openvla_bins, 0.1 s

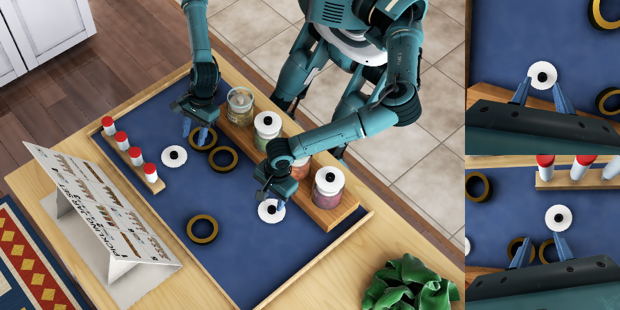R -110 -50 1704, -18 76 63, -81 -48 35, 44. L 107 121 1619, -3 60 80, -73 -56 39, 44. Base. Camera 1497, -2 -55 -84

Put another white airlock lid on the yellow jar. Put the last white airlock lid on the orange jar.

116 133 133 126 126 126 102 128 130 130 127 126 127 102 128 128 128
